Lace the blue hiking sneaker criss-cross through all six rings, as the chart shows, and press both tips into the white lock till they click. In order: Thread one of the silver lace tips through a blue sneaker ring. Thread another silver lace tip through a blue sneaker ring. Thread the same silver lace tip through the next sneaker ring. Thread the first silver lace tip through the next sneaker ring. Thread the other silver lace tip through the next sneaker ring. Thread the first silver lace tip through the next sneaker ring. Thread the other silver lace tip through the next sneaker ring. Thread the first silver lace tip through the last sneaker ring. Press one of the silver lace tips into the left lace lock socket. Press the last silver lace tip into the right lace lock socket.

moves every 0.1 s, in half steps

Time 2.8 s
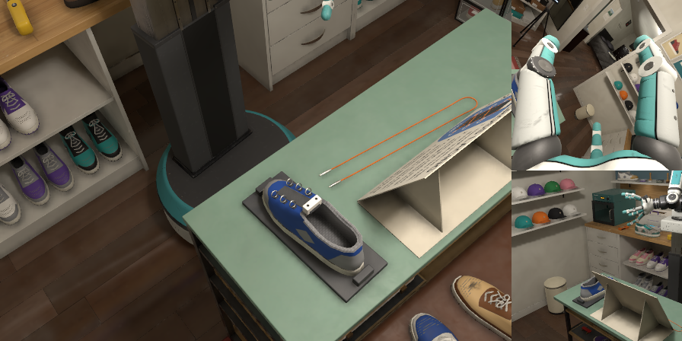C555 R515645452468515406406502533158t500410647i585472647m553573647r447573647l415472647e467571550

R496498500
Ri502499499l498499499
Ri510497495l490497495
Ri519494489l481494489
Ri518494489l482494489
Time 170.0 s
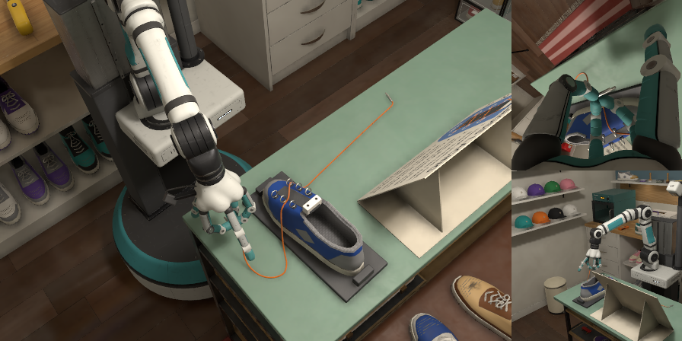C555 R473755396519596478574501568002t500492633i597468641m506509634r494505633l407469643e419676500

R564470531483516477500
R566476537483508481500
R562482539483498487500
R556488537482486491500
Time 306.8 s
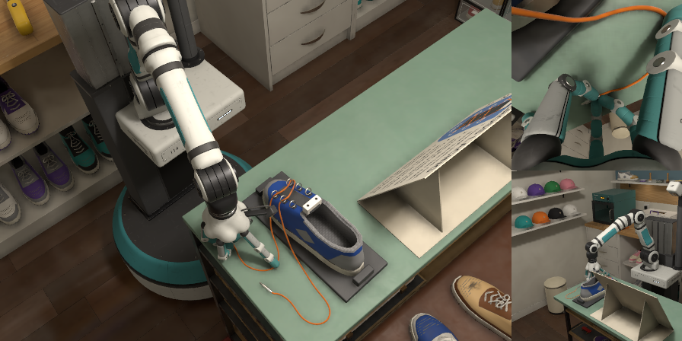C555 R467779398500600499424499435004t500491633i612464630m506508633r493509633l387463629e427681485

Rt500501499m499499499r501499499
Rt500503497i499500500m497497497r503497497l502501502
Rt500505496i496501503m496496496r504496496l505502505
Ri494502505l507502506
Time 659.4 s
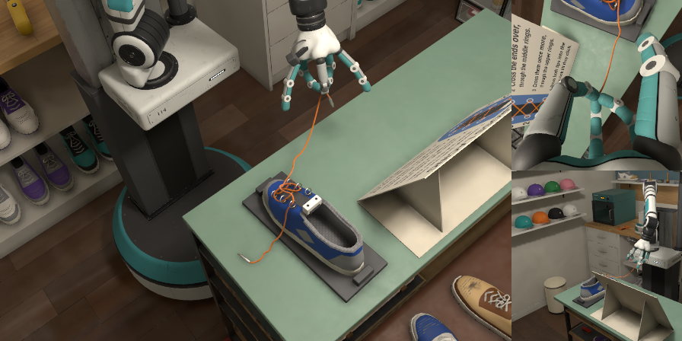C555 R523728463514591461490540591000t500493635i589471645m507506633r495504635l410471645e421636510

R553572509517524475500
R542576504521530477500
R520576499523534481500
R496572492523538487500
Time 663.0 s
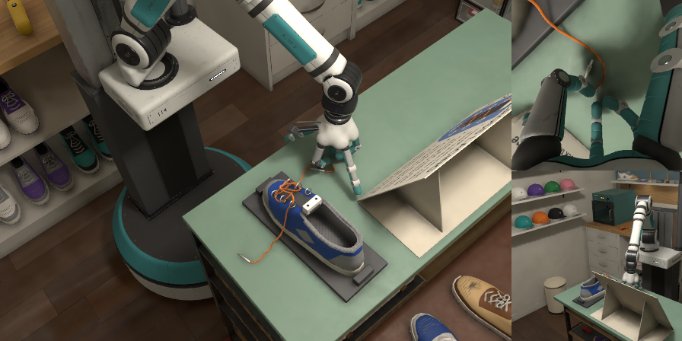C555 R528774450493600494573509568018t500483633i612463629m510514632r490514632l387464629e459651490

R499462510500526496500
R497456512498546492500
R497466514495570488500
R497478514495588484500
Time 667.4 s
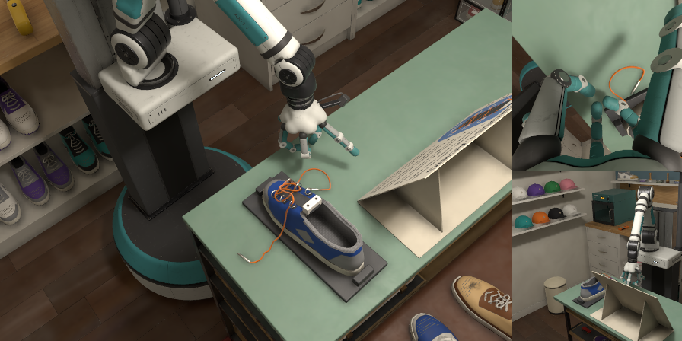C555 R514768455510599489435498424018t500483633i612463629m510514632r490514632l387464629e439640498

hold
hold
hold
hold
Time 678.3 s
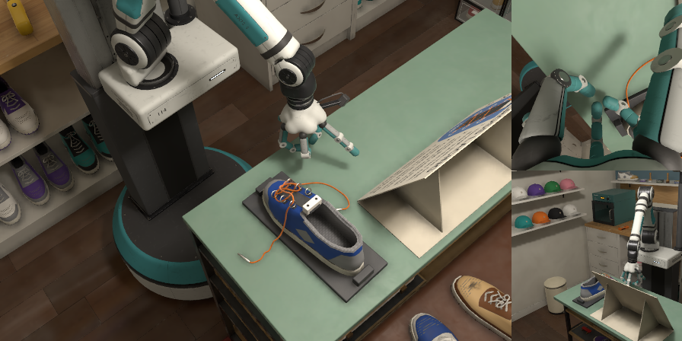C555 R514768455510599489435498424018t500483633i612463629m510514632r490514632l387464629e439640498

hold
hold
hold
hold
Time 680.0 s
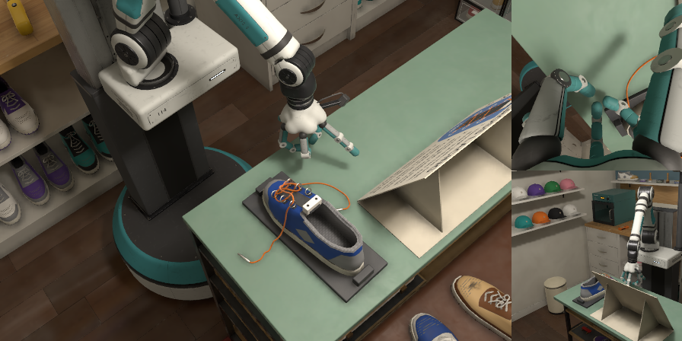C555 R514768455510599489435498424018t500483633i612463629m510514632r490514632l387464629e439640498

hold
hold
hold
hold
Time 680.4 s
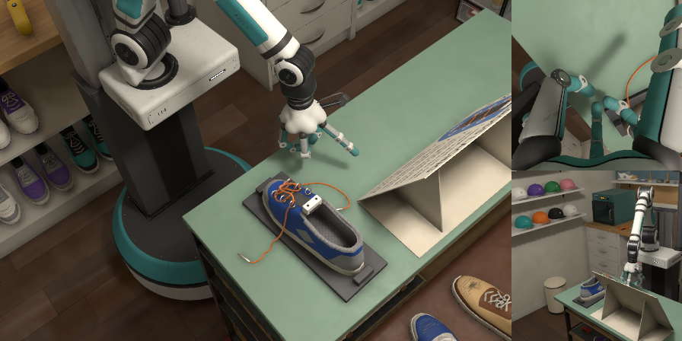C555 R514768455510599489435498424018t500483633i612463629m510514632r490514632l387464629e439640498

hold
hold
hold
hold
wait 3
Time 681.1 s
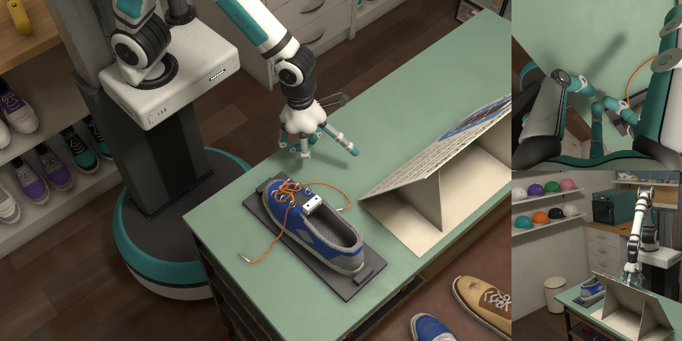C555 R514768455510599489435498424018t500483633i612463629m510514632r490514632l387464629e439640498

hold
hold
hold
R498498498t500501500
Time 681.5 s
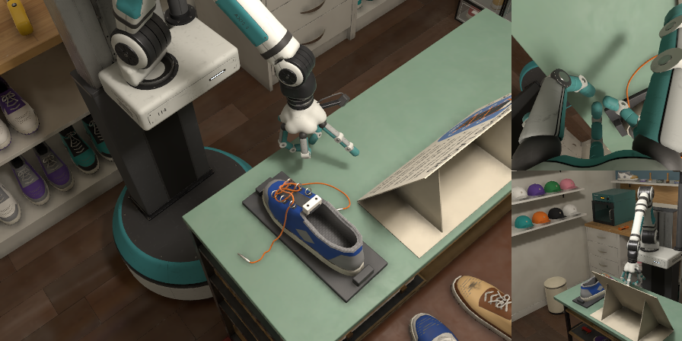C555 R514768455510599489435498424018t500483633i612463629m510514632r490514632l387464629e439640498

R501500486502492502500t500501499r500499500
R507504472504484506500t500503498i498501502m498498499r502498499l502500501
R514510453504474508500t500501500i501500500m499500500r500499500l500499500
R517514437507466510500m499499500
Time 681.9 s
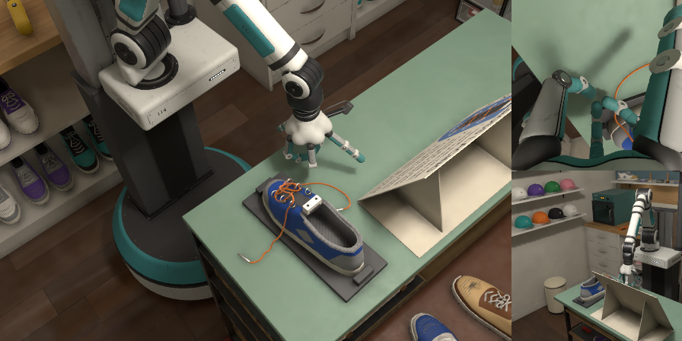C555 R516769447506600493447498415015t500485632i613463629m509513632r491512632l388463630e443642494

R518514431507462510500t500499501
R519514433507464510500
R513510447506472508500
R508506464504480504500
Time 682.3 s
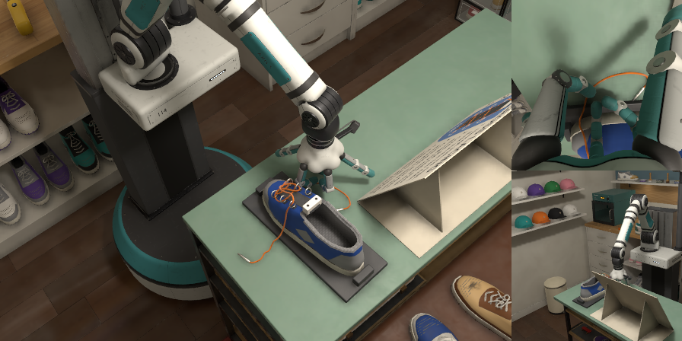C555 R520772434500600500470500405015t500484633i612464630m509513632r490511632l387463629e453649484

R503502482
R498500492500496500500r501503501
Rr501505502
hold
Rr500507502
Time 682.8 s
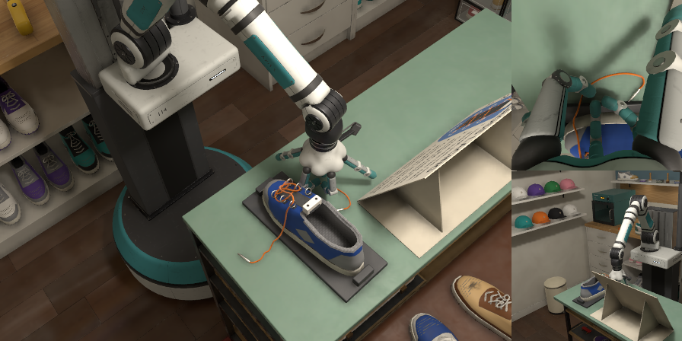C555 R521773433499600500472499404014t500484633i612464630m509513632r491509632l387463629e454651482

Rr500507502
Rr500508502
hold
Rr499508503
Rr498508503
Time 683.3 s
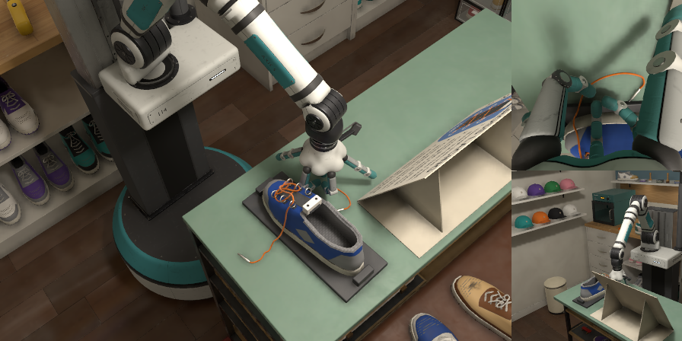C555 R521773433499600499472499404014t500484633i612464630m509513632r492511632l387463629e454651482

Rr498509503
hold
hold
R496504498r498509502
R500508500
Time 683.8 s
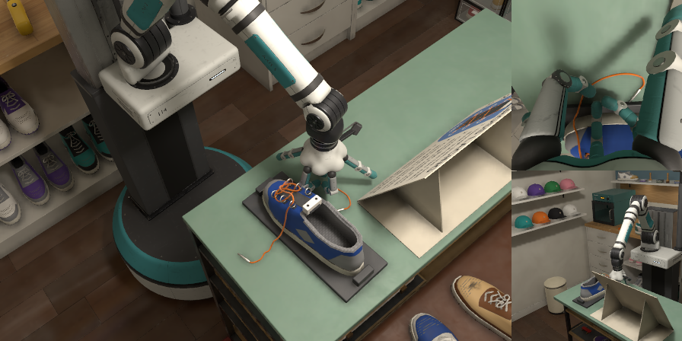C555 R521773433499600499472499404016t500484633i612464630m509513632r490513633l387463629e454651482

R504516504r498508502
R504524506
R502526504
R498526502r500502501
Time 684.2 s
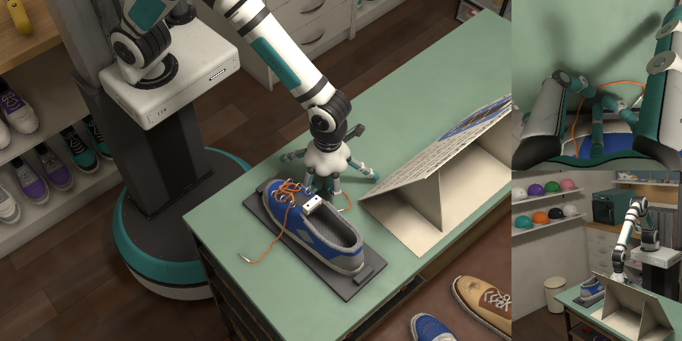C555 R523776434498600498472497404019t500484633i612464630m509513632r489518634l387463629e457652482

R496526500r501500500
R496514498r501499500
Rr501499500
R494500500
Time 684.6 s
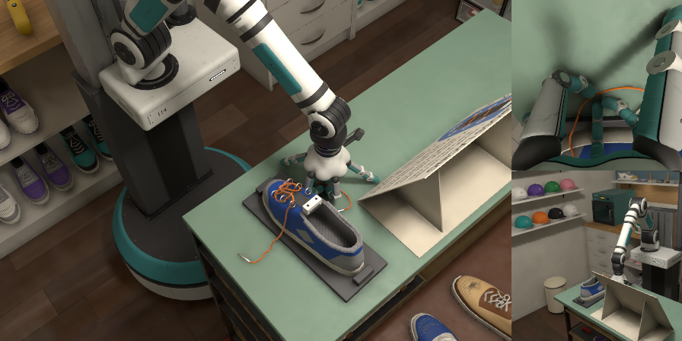C555 R523779434499600499473499404018t500484633i612464630m509513632r490516633l387463629e458654481

Rr500499500
hold
Rr500499500
Rt500502500m499499500r500498499
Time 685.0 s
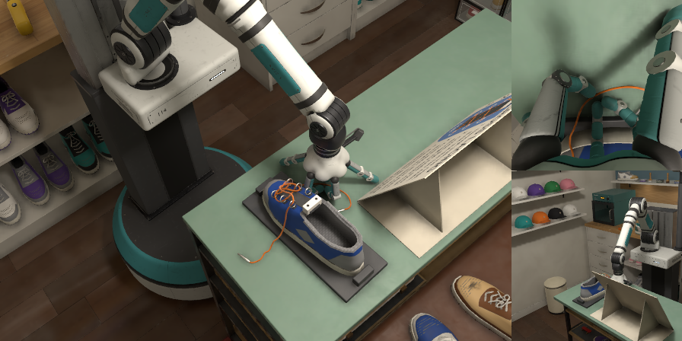C555 R523779434499600500473500404016t500484633i612464630m509513632r491514633l387463629e458654481

Rt500505500m498496500r502495499
hold
Rt500505500m497496500r503496500
Rt500505500m497496500r503496500
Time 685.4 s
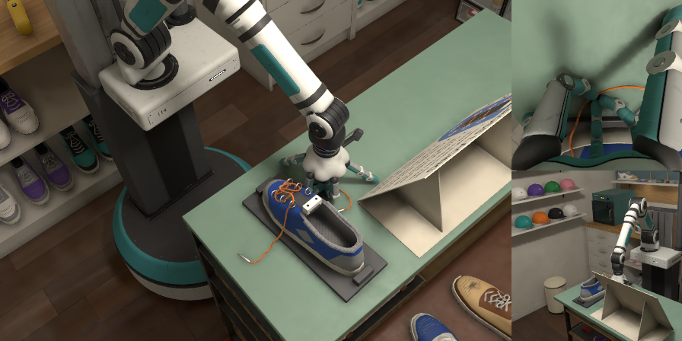C555 R523779434500600500473500404006t500490633i612464630m507509633r493510633l387463629e458653481

Rt500505500m497496500r503496500
Rt500505500m496496500r503496500
Rt500505500m495495502r505495501
Rt500505500m495495501r505495501
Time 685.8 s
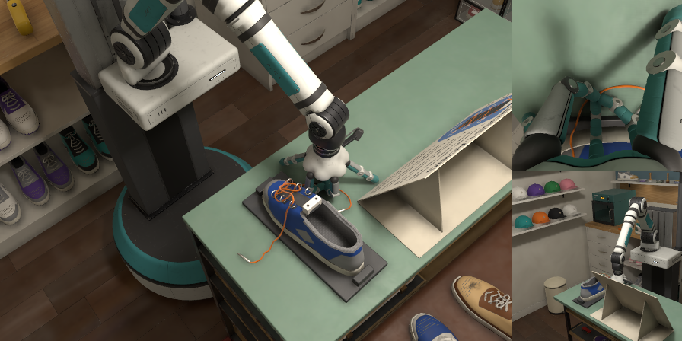C555 R523779434500600500473500404000t500494634i612464630m506505635r493506635l387463629e458653481

Rt500506499m494495499r506494499
Rt500502497m497498498r507494497
Rt500505495i500500499m495496497r506496496l501501501
Rt500507493i497501503m494495495r507495495l504502504
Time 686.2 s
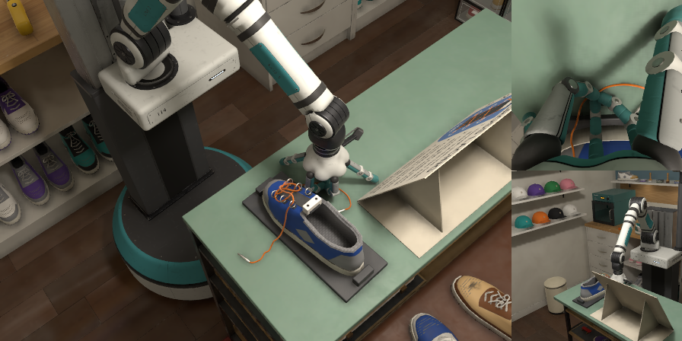C555 R523779434500600500473500404000t500494635i611464631m506504636r494504636l388463630e457653481

Ri495502505l506502505
Rt500507494i495502504l506502505
Ri495502504l506502505
Ri496501503l506502505
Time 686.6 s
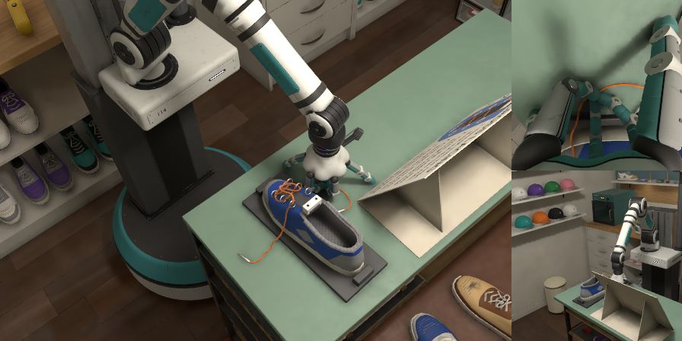C555 R523779434500600500473500404000t500494635i605466636m506504636r494504636l394466635e457653481

Ri495502504l506502505
Ri495501503
Ri497501502l502501501
hold
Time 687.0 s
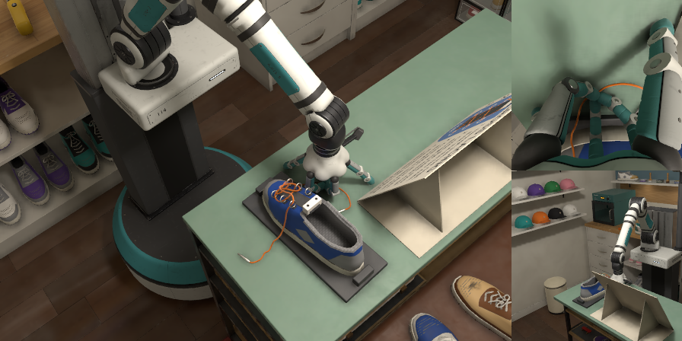C555 R523779434500600500473500404000t500494635i602467638m506504636r494504636l398467638e457653481

R496502506i495501503
R499498512
R501490518
R501484524i495501503
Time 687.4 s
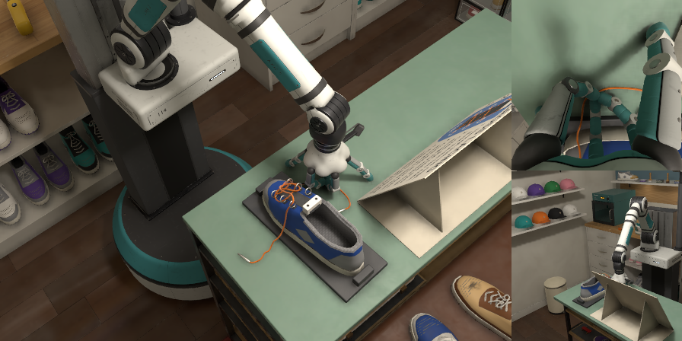C555 R523777437500600500473500404000t500494635i598468640m506504636r494504637l402469641e457652482

R501480526i496501502
R501478526i497501502l496498497
R501482520i497501502
R499488512
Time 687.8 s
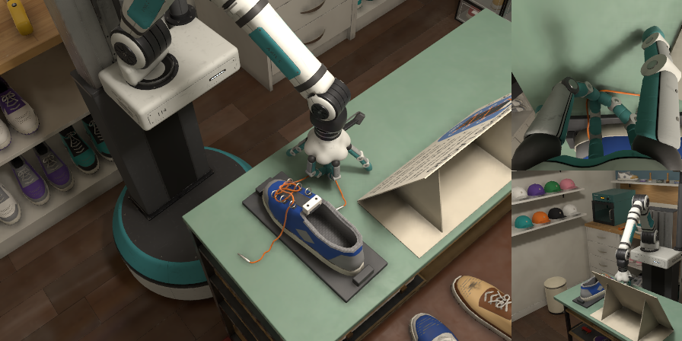C555 R524774442500600500473500404000t500494635i595469643m506504636r494504637l402468641e455650485

R498494506
hold
R498498500i500500499
hold
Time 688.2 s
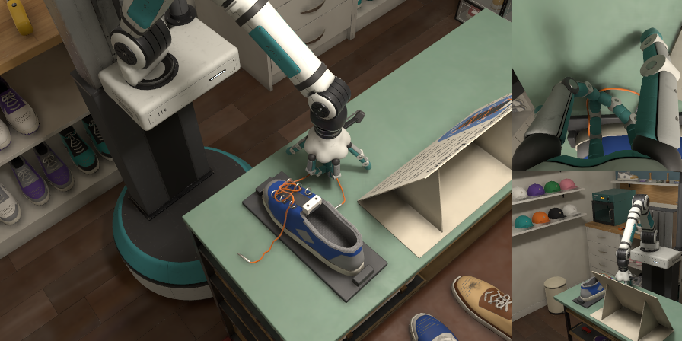C555 R524773442500600500473500404000t500494635i593470643m506504636r494504637l401468641e455650486

hold
R498498500
hold
Ri500500501
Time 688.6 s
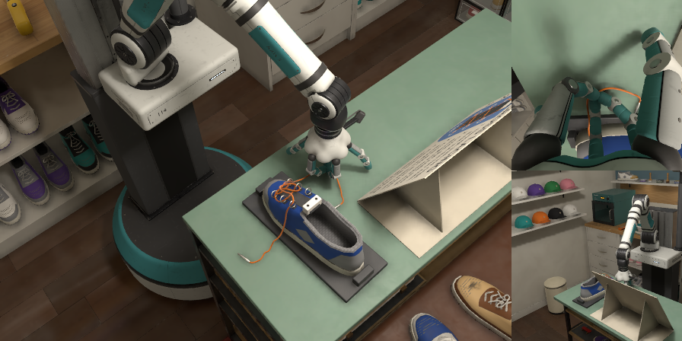C555 R524773442500600500473500404000t500494635i594469642m506504636r494504637l401468641e455650486

hold
hold
hold
hold
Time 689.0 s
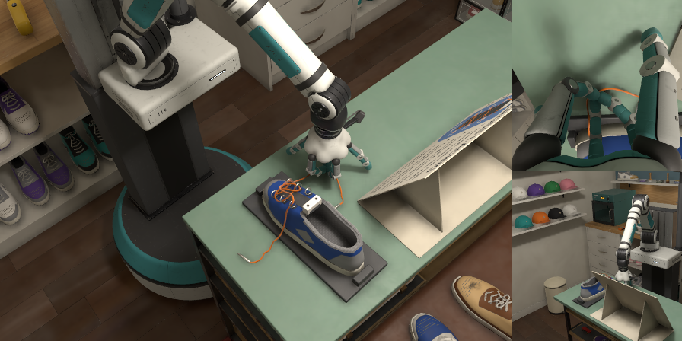C555 R524773442500600500473500404000t500494635i594469643m506504636r494504637l401468641e455650486

Ri500500499
hold
hold
hold
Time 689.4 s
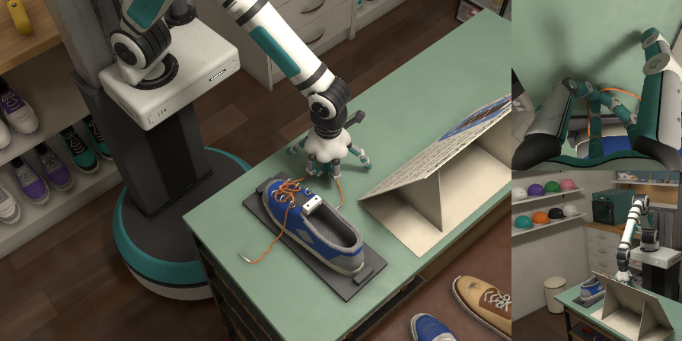C555 R524773442500600500473500404000t500494635i594470642m506504636r494504637l401468641e455650486

hold
Ri500500501
hold
hold
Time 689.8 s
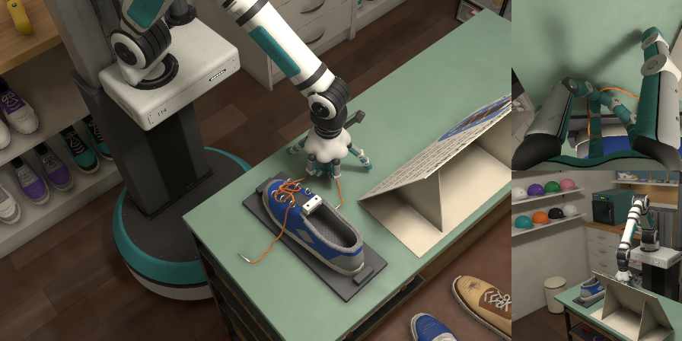C555 R524773442500600500473500404000t500494635i594469643m506504636r494504637l401468641e455650486

hold
R496488500498496498500t500508494m493495495r507495495
R496474500496490494500t500509493m493494494r508494494l498499498
R496456502492482492500t500509492i499500500l499500499
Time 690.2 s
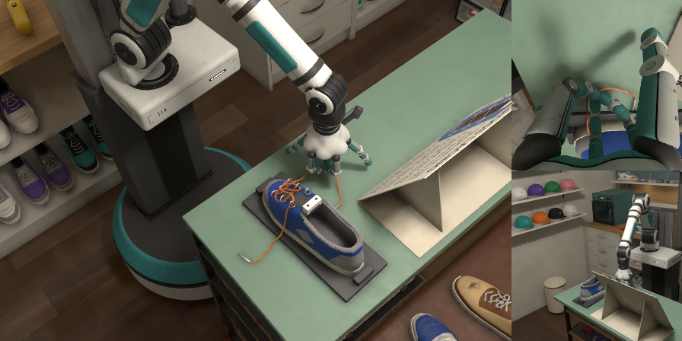C555 R524770442503600498478498403000t500494636i594469643m506504637r494504637l402468641e453648487

R494444502487474491500
R492434502486470491500i498501501
R492432504484468491500i497501501m493494494
R496440508484468493500
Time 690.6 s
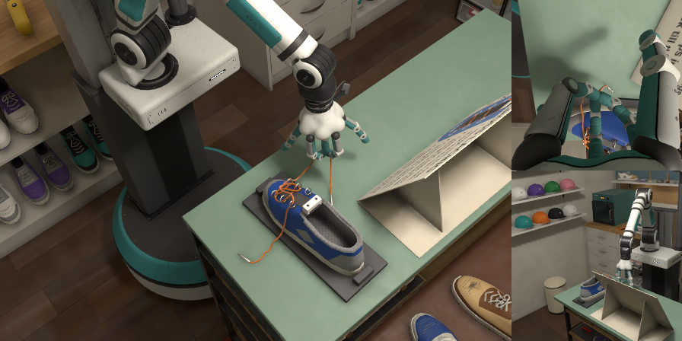C555 R523756443511599488501487401000t500494636i591470644m505504636r494504637l405469643e443642494

R497448512486470495500i497501501
R499454516486470497500
R499456518486468497500
R497462520486468499500
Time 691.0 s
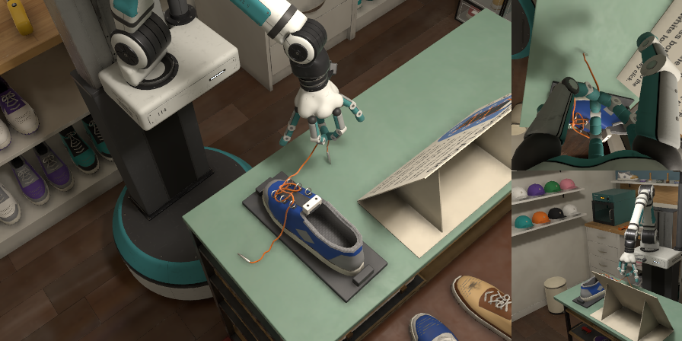C555 R524746446518596480524476406000t500494636i589471645m505504636r494504637l405469643e434638501

R499466522488470501500
R501474526490470503500
R501482528490470505500
R501488528492474504500
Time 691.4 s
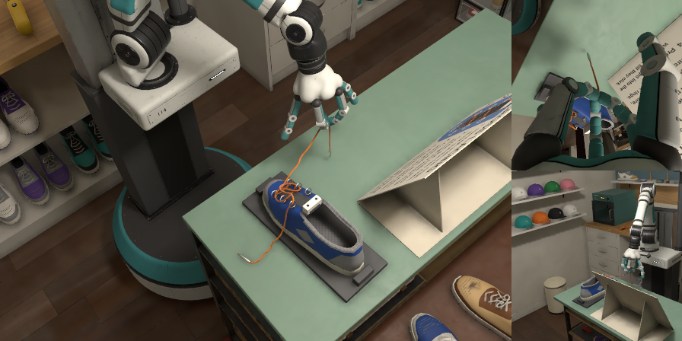C555 R525741452520595477545470416000t500494636i589471645m505504636r494504637l405469643e429637505

R501494528496476504500
R501496520498482504500
R501496512498488504500
R498496506
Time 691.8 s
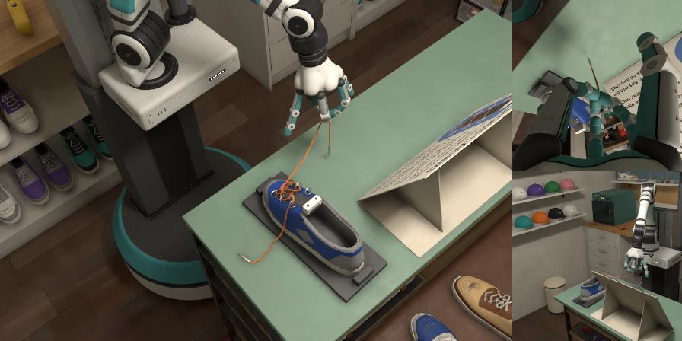C555 R525740456520595477556470423000t500494636i589471645m505504636r494504637l405469643e428637506

hold
hold
R498498500
hold
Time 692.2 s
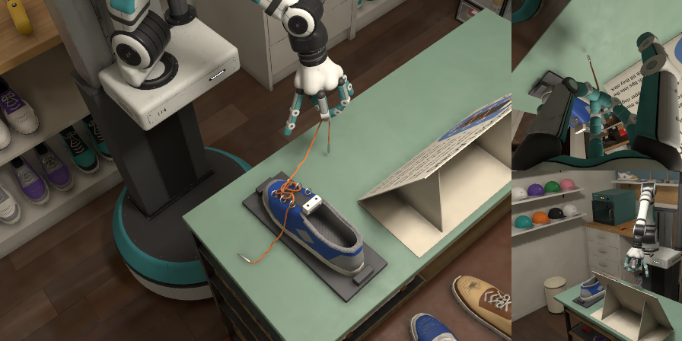C555 R525740456520595477556470423000t500494636i589471645m505504636r494504637l405469643e428637506

hold
hold
hold
hold
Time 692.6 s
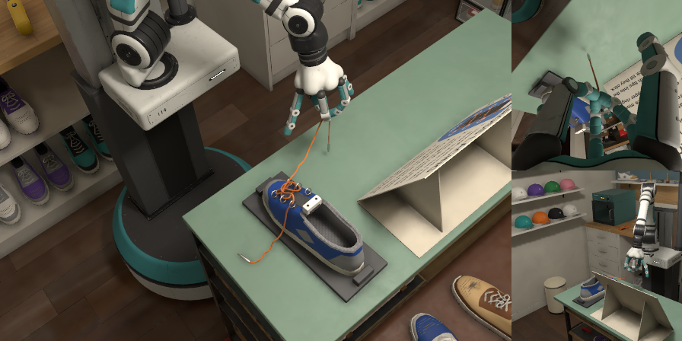C555 R525740456520595477556470423000t500494636i589471645m505504636r494504637l405469643e428637506

hold
hold
hold
hold
